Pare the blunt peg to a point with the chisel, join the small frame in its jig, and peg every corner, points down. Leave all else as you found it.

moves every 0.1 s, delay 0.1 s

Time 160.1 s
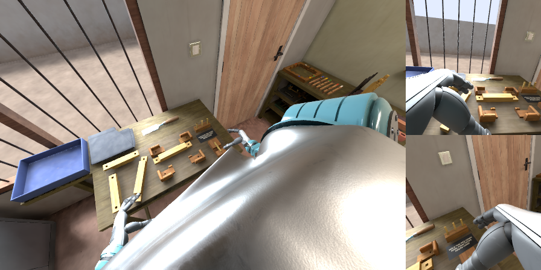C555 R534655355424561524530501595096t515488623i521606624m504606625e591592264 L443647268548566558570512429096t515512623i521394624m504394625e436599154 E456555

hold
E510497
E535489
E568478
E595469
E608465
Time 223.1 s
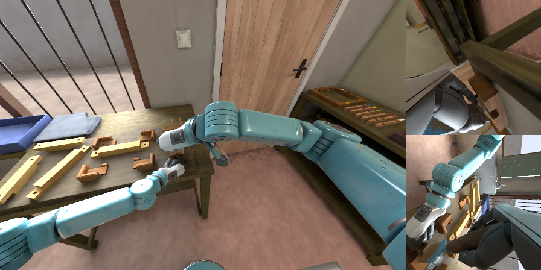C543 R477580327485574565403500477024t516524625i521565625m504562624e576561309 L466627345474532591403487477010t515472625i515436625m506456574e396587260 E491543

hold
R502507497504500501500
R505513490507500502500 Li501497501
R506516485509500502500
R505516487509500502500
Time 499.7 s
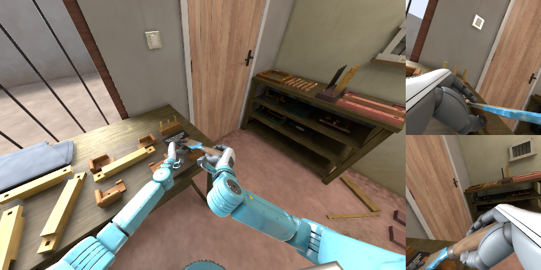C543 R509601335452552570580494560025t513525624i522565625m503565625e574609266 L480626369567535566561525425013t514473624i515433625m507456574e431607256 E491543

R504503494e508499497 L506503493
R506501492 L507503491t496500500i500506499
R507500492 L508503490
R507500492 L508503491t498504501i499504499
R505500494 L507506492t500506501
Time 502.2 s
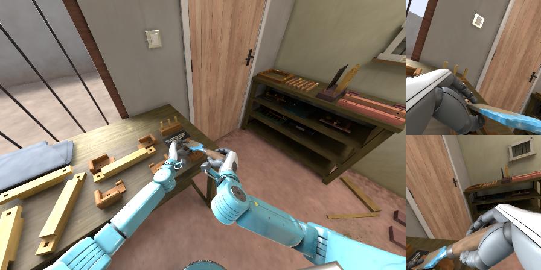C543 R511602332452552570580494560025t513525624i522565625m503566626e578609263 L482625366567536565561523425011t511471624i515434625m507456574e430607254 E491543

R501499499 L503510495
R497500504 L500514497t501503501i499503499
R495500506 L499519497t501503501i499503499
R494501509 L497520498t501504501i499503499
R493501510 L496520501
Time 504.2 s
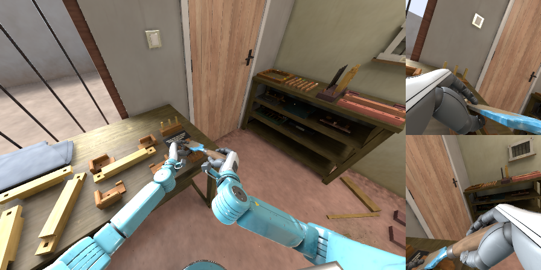C543 R511602332452552570580494560025t513525624i522565625m503566626e578609263 L482625366567536565561523424011t511473624i515436625m507456574e430607254 E491543

R500500499 L502510495i498501500
R497500504 L500514497t501503500i498501499
R496500507 L499519497t501503500i498501499
R494500508e495499508 L497521498t502504500i499501499
R493501510 L495520501
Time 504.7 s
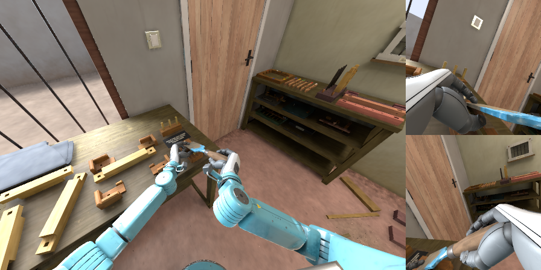C543 R512602331452552570580494560025t513525624i522565625m503566625e578609263 L484626365567534566561525425014t513473624i515432625m507456574e432608253 E491543

R492502512 L494519504
R491503512 L494517505i498506499
R492502511 L494516505i497510499
R493501510 L495515504t494501500i498512498
R493500510 L495514504t492500500i498513498
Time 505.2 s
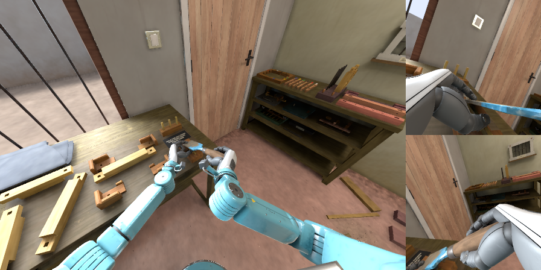C543 R510602334452552570580494560025t513525624i522565625m503566625e575609265 L481627367567534566561525425019t520476624i515426626m507456574e432608253 E491543

R492501510 L495514504t490500500i499513498
R494501508 L496513503t489500500i500513498
Lt488501500i500513498
R496502506 Li500512497
L499514499t487500499i501512497
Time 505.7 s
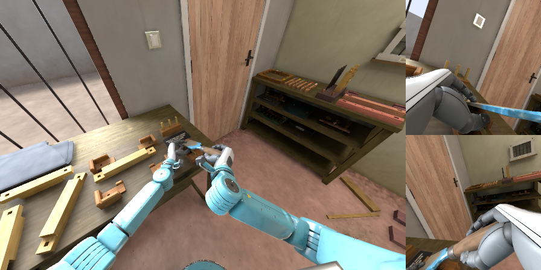C543 R508601337452553570580494560025t512525624i522565625m503566625e573609267 L479627369567534566561524425017t520475625i514430626m507456574e432607255 E491543

Lt486499499
Lt485499499i501512497
R498502503 L500508499t484498498
R501502498 L502499500i501513497
R504501496 L504497499t484498498
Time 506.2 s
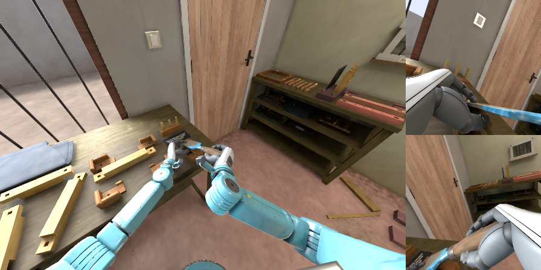C543 R508601336452553570580494560025t512525624i522565625m503566625e573609267 L479627369568534565561523424016t519476625i514431626m507456574e432607256 E491543

R505500494 L504499496
R505499493 L504501493t490498498i499504498
R505498493500500500500e506498499 L504502492t493499499i499501499
R506498493 L504502492t495500500i499499500
R507498493 L505502492t497502500i499497500e496500497
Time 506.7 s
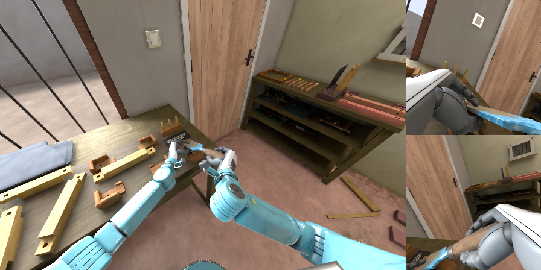C543 R510602333452553570580494560025t513525624i522565625m503566626e576609264 L482625367567536565561523424008t509471623i516440623m507456574e430607254 E491543

R507498492499501499500 L506502492t499504501i498496501
R507497491 L505502492t501505501i499496501
R504498494 L504502495t502504501i498496501
Lt503504501i499496501
Lt503504501i499496501
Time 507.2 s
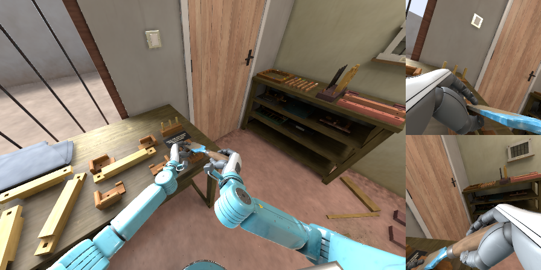C543 R513601330452554570580494560025t513525624i522565625m503566626e578609262 L484625364567536565561523424012t510473624i515436625m507456574e430607253 E491543

Lt504501501
Rt502521494i498488496 L500500499t503499500
Li500499500
Lt502499500i501500500
Lt501499500
hold
R501501499
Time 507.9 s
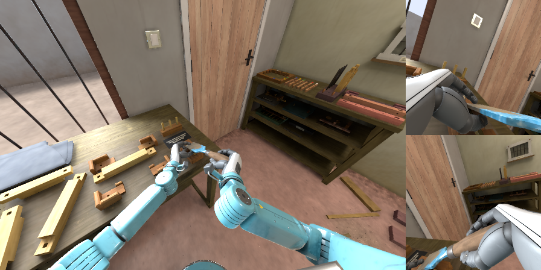C543 R513601329452553570580494559026t513525624i521565625m503566626e578609262 L485625363567536565561523424015t515474625i515432626m507456574e430607253 E491543

hold
R501500499
hold
hold
L498499498501500501500t500498500i499502500
R500499500 L494498496502500502500t500496499i500503499
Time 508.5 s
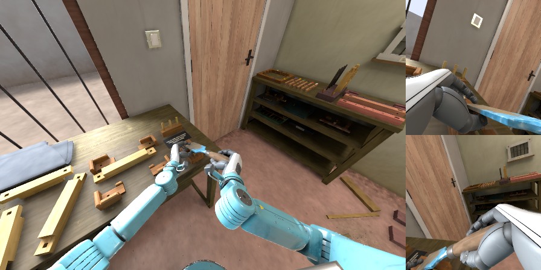C543 R513601329452553570580494559026t513525624i521565625m503566626e579609262 L485625363567536565561523424015t515474625i516432626m507456574e430607253 E491543

R498495502498500498500 L489497493504500504500t501491498i501508498m500500498
R497490504496500496500t501521494 L486496489506500505500t500499500i500501500m499500500
R496488505495500496500 L484495487508501507500m500500501
R495488505495500496500e481500510 L483493486508501509500
R494488506495500496500e478501509 L487493487506501512500
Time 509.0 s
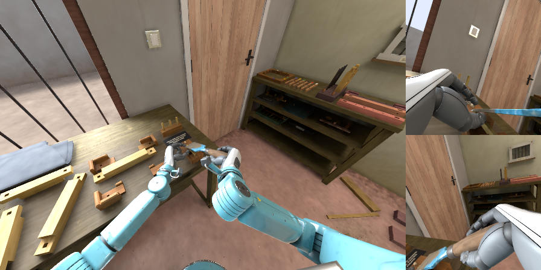C543 R512598331455559567580494560025t512525624i521565625m503566626e575609265 L478623358564536568558536427010t515471624i515435625m506456574e425609247 E491543

R494487507495500495500e476500510 L490494489504501514500
R494487508494500495500 L494494491502501517500
R494487508494500495500 L496494493500502519500
R494488508495500495500 L498495494499502519500
R493488508495500495500 L499496494499502519500e479486512
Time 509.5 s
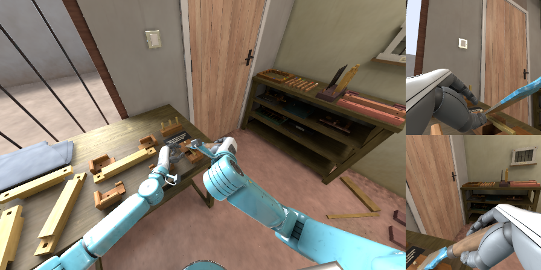C543 R509591334460569561579493561025t512525624i521565625m503566626e563607272 L473620353553550568542554427011t515471625i515435625m507456574e415607245 E491543

R493488508494500496500 L500496493499502520500
R493488509494500496500e474494508 L499495494498502520500
R493489509495500495500e467498499 L499495494498501520500
R492489509495500495500e465498496 L499495494499501520500
R492489509495500495500e466495498 L499496493499502520500
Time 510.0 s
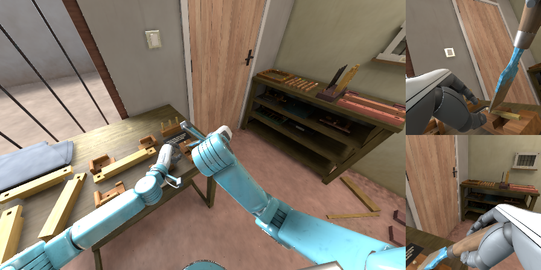C543 R506586339465577553579493561025t512525624i521565625m503566626e550604277 L472618350533567566519564425011t515471625i515435625m507456574e406600251 E491543

R492490509495500496500e468492500 L500496494499502520500
R492490509495500496500e471490501 L500496494499502519500
R492491509495500496500e474489502 L501497495499503519500
R495494506497500497500e484492502 L502498497499503520500
L504499498499503520500
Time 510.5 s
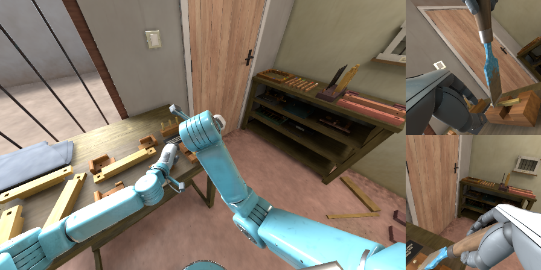C543 R502581343471584546578493562025t512525624i521565625m503566626e534600277 L471617347510576564493565424011t515471625i515435625m507456574e403595257 E491543

L505500499500504519500
R500500500 L505501500500504519500
L505502500500504519500
L506502500500504519500
L506502500500504519500e506491515
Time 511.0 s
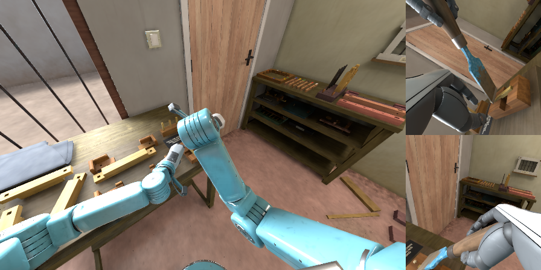C543 R502581343471584546578493562025t512525624i521565625m503566626e533599277 L473617346487576564466557426011t515471625i515435625m507456574e405591263 E491543

L506502500499504519500
L505502501499504519500
L506503500500505519500
L506503502500505520500
L507504503500504520500
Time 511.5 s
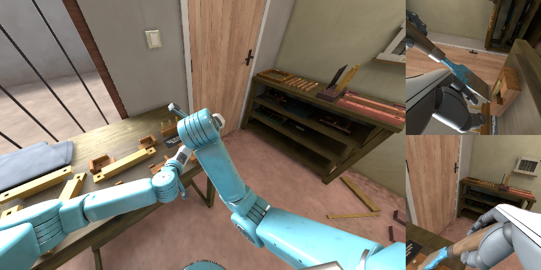C543 R502581343471584546578493562025t512525624i521565625m503566626e533599277 L475618347467568566442541429011t515471625i515435625m507456574e408587270 E491543

L508506507500504519500
L510507510500504519500
L511508513500504519500e521492516
L512509515499504519500e523491516
L511509517499504517500e523492513
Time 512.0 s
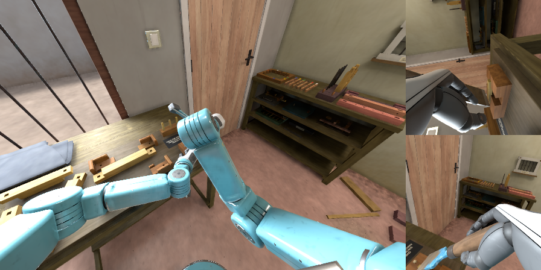C543 R502581343471584546578493562025t512525624i521565625m503566626e533599277 L479621352450553569427517434011t515471625i515435625m507456574e417584277 E491543

L511509517498504514500e522494511
L508508518497503508500e518494509
L506506520495502504500
L503504520494501499500
L502502517495500497500
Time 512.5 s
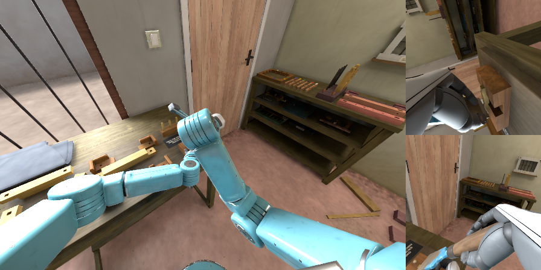C543 R502581343471584546578493562025t512525624i521565625m503566626e533599277 L483625362445547569422500438011t515471625i515435625m507456574e428581282 E491543

L501502512496500496500
L500501508497500497500
L500500504
hold
hold
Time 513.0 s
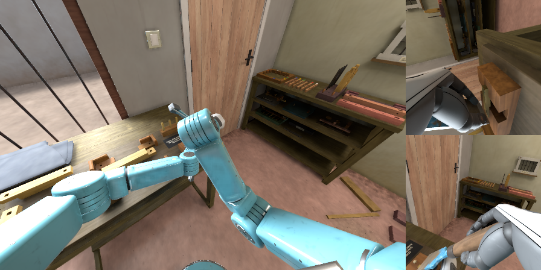C543 R502581343471584546578493562025t512525624i521565625m503566626e533599277 L484626366447553566422500437011t515471625i515435625m507456574e430579284 E491543

L500500500
hold
hold
hold
R500498500
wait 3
R496497506499500499500
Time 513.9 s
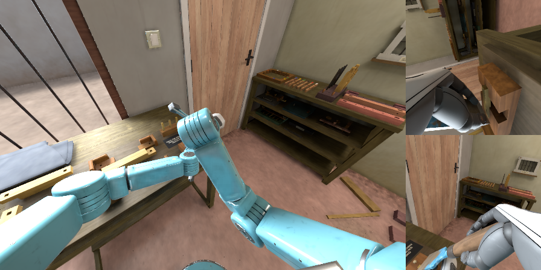C543 R502581343471584546578493562025t512525624i521565625m503566626e533599277 L484626366447553566422500437011t515471625i515435625m507456574e430579284 E491543

R491496512498500498500
R488496515497500498500
R488496514497500498500e493486513
R489496513497500498500e495486514 L500504500
R490496512498500498500e496486513 L501507500
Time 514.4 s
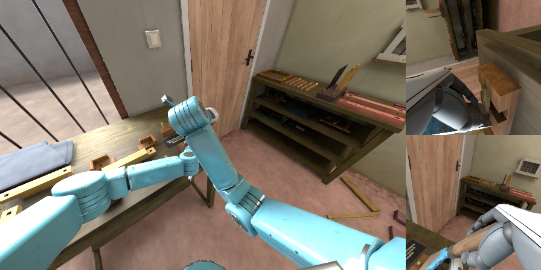C543 R497580349474587542578493562025t511525624i521565625m503567626e529594282 L484626366447553566422500437011t515471625i515435625m507456574e430579284 E491543

R489497513498500498500i500488496m501490496e496487512 L501509500
R490498512498500498500e497487511 L501508501
R494499508e499492507 L502506503
L504502505
L504501505
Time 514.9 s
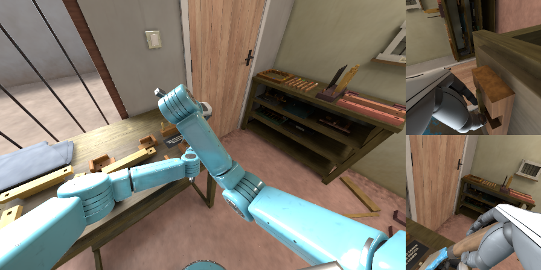C543 R493579355477589538578493562025t511525624i522564625m503566626e527587288 L485629368447553566422500437011t514472625i515437625m507456574e433580284 E491543

L503499504i500497501
L502497503t502498499
L502496503t503497499
L503497503t503496499
L503498502
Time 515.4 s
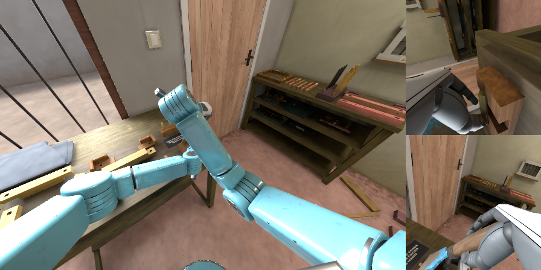C543 R493579355477589538578493563025t511525624i522564625m503566626e527587288 L486628369447553566422500437013t514473624i515434626m507456575e434580284 E491543

L503498502
L503498503
L504499503t503496500
L504499503
Rt504520495 L503500503
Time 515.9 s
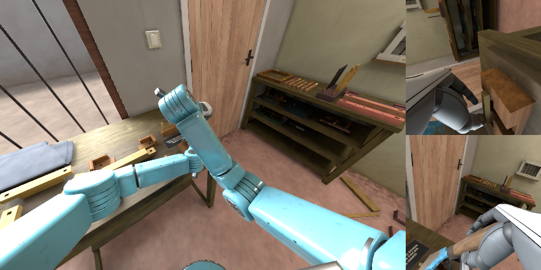C543 R493579355477589538578493563025t511525624i522564625m503566626e527587288 L488627370447553566422500437011t515471624i515434626m507456575e436579285 E491543

L502500503
L501498500t502499500
L499496498t502500500
L494496495
L492499493t499502500
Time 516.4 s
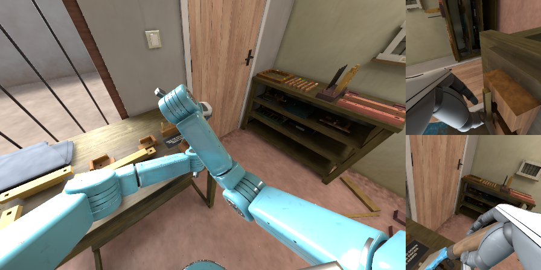C543 R493579355477589538578493563025t512525624i522564625m503566626e527587288 L488626370447553566422500437009t517469624i515434626m507456575e437578285 E491543

L493504495t498502500
L498508498
hold
L500503500
hold
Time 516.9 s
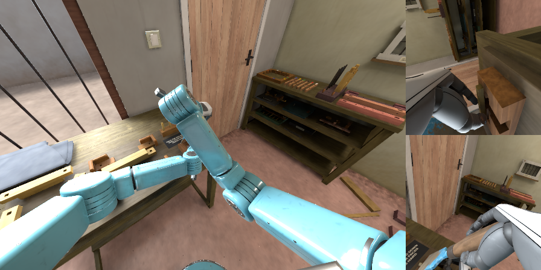C543 R493579355477589538578493563025t512525624i522564625m503566626e527587288 L486627368447553566422500437011t515471624i515434626m507456575e434580284 E491543

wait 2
L502501497500502500500
L504502494500504500500
L505503492500504500500
L505503492500504500500e496499500
L504504495e498499501
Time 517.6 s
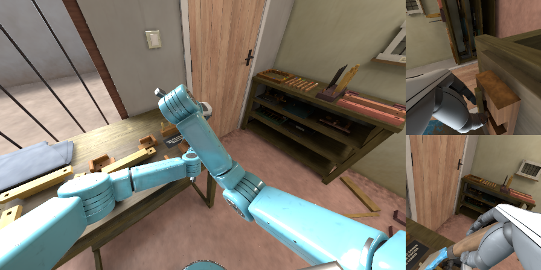C543 R493579355477589538578493563025t512525624i522564625m503566626e527587288 L487628366450553568420500441011t515471624i515434626m507456575e433580283 E491543

L501503499
L500502500
L500501500
hold
hold
hold
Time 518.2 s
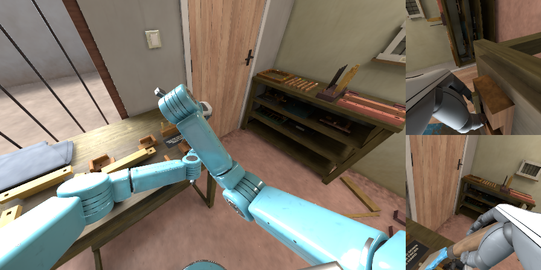C543 R493578354477589538578493562025t512525624i522564625m503566626e527587288 L488630365451553569418500442011t515471624i515434626m507456575e432580283 E491543

Lt500495500i500506500
hold
Li501507500
Lt499500500i501503499
Lt500496499i501506498m500500499
Lt500499500i500501500m499500500
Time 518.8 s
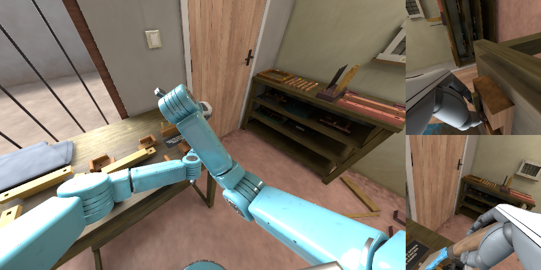C543 R493578354477589539578493562025t512525624i522564625m503566626e527587288 L488630365451553569418500442003t515467624i516442625m507456575e432580283 E491543

Lt500498500i500502500
Lt501492498i501508498m500500498
L498499499502500497500t501486495i502514494m500500497
L495498497506499492500t501489496i502510496
Rt504521494 L492499495509498488500t501491497i502509497m500500497
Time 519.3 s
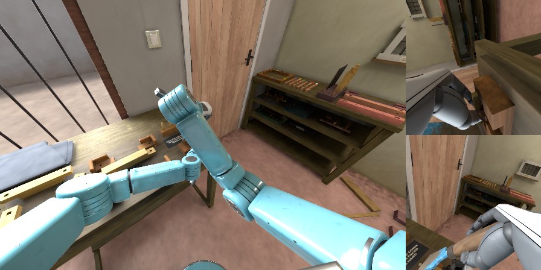C543 R493578354477589538578493562025t512525624i522564625m503566626e527587288 L488629365453553570418504442000t515465624i516445625m506456572e431581283 E491543

L492500495510498487500i501508498m500500497
L494502496508498490500m500500497
L497502498504499494500t501492498m500500497
L498502499t501494499i501507498m500500497
L498501499t501496499i501505498m500500497
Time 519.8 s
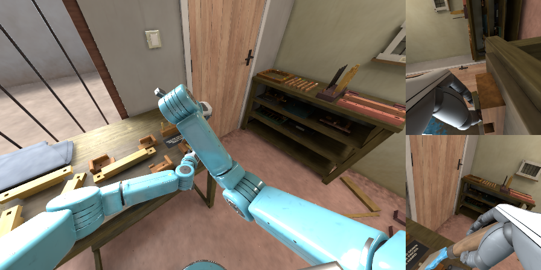C543 R493578354477589538578493562025t513525624i522564625m503566625e527587288 L486629363460552575423525442000t515465624i516444625m506456568e426587278 E491543

L497501499t501497499i501503498
L497501499t501498500i501502499
L498501499498500504500t501499500i500502499m500500502
L500502500493500510500t501497499i501506498
L502502502490500513500t501497499m500500501
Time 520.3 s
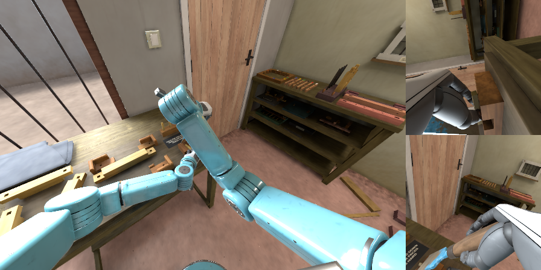C543 R493578354477589538578493562025t513525624i522564625m503566625e527587288 L485630362458552574422520441000t515464624i516442625m506456567e425587278 E491543

L502502502490500513500m500500499
L501502501492500509500t502495499i501507498m500500498
L501502501496500504500t502493498i501508498m500499497
hold
L500502500m500499498
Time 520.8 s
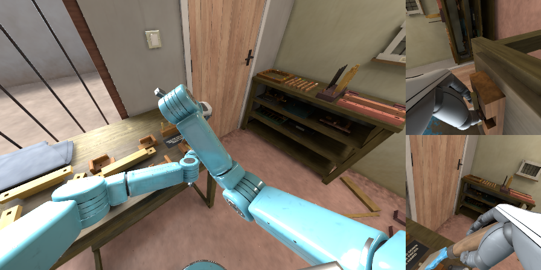C543 R493579355477589538578493562025t513525624i522564625m503566625e527587288 L485630363449553568420500440000t515465624i517444625m506455565e430582282 E491543

L500502500500500500500t502494499i501505498
L500502500501500499500t502497499i500503499m500501500
L499500501505502494500t502498499i500502499m500501502
L498498503509504488500t502498500i500501500m500501504e485506493
L498498503511503485500
L497501502511501485500t501494499i501504499
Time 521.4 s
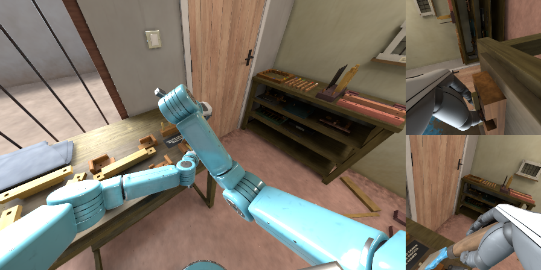C543 R493578355477589538578493562025t513525624i522565625m503566625e527587288 L486629363457552574419513443002t516467624i516444625m506456566e427583281 E491543

L497503502508501490500i500503499
L497504503t501495499
L497503503t502496499
Lt502497500i500502500m500500501
L496502502t501498500m500500502
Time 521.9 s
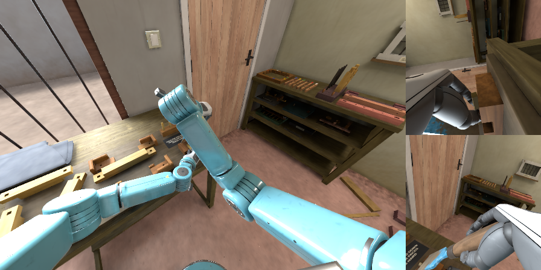C543 R493578355477589539578493562025t513525624i522565625m503566625e527587288 L485629363463550578421527445000t515465624i516443625m506456568e424588277 E491543

L495502502500500501500t501499500i500502499m500500503
L496502503496500506500t501500500
L498502504491500511500m500500502
L499502504490500513500t500502500
L499503504491500512500m500501501
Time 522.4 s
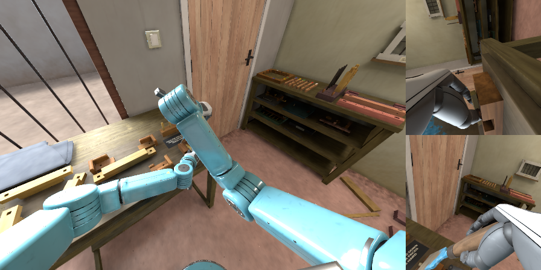C543 R493578355477589539578493562025t513525624i522565625m503566625e527587288 L485630363458552574418514444000t515464624i516442626m506456571e425585279 E491543

L498503503494500507500
Lt500499500i501506499
Lt500495499i501508498m500500498
Lt501495499i502509497m500500497
Lt501496500i501507498m500500497
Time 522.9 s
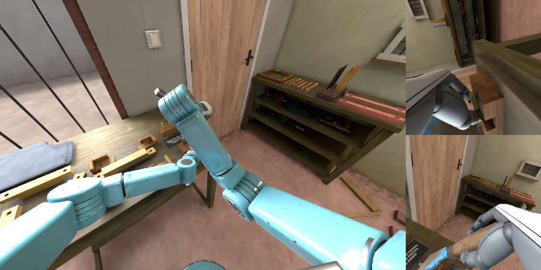C543 R493578355477589538578493562025t513525624i522565625m503566625e527587288 L486630363454553571418503444000t515464624i516443626m506457571e427582282 E491543

L498501502500498501500t501498500i501503499m500500499
L499500502499496503500t500500499i499500500m500500502
L500500501498496503500t500501500i500499500
L500499500t500502500i500499500
L500499499t500502500i500498500
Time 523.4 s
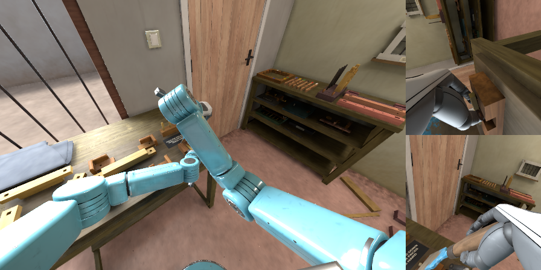C543 R493578354477589538578493562025t513525624i522565625m503566625e527587288 L485630363449553568420500440001t515465624i516442626m506457571e430582282 E491543

Rt502521494m501490495 L502499497t500503500i499497500
L504500496
L503500497t500501500i499496500m500500501
Lm500500502
Lt501500500i500499499m500500502
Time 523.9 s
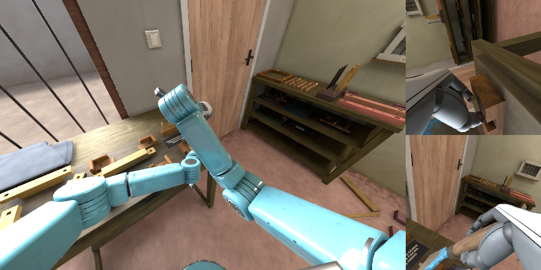C543 R493578354477589538578493562025t512525624i522564625m503566625e527587288 L486630362449553568420500440005t514468624i515438626m506457572e430582282 E491543

Lm500500502
Lt500498501i500504500
Lt500499500i500501500
Lt501494498i501506498m500500499
Lt500499500i500501500m499500500
Lt501494499i501505499m500500499
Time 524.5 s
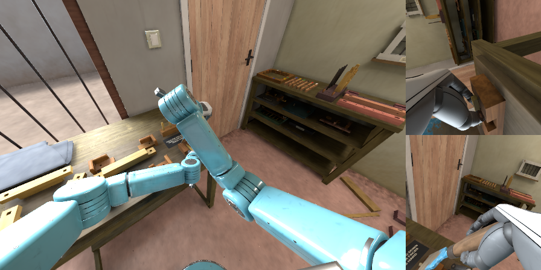C543 R493578354477589538578493562025t512525624i522564625m503566625e527587288 L486630362449553568420500440002t515466624i516441625m506456574e430582282 E491543

Lt501489497i502511497m500500497
Lt501485494i502515494
Lt501486495m500500497
Li502513495m500500497
L499500501m500500497
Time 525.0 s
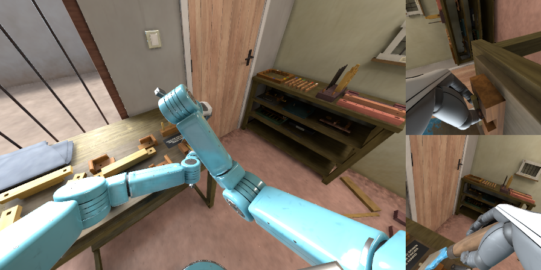C543 R493578354477589538578493562025t512525624i522564625m503566625e527587288 L486630362449553568420500440000t515463623i516444624m506456571e430582282 E491543

Lm500500497
L499500502m500500497
L499500502t502488496i502512496m500500497
L499500501m500500497
L498500501i502511496m500500497
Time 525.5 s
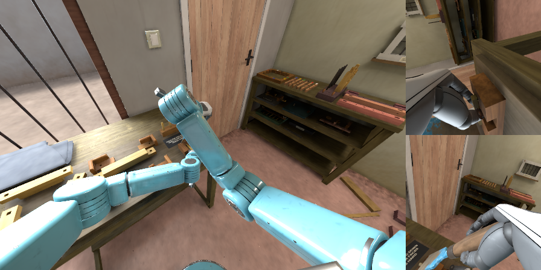C543 R493578354477589538578493562025t512525624i522564625m503566625e527587288 L486630362449553568420500440000t515463623i516444625m506456566e430582282 E491543

L498502502t501489497i502510496
Lt501490497i502509496m500499498
Lt501491497i501508497
hold
Lt501490497i501509497
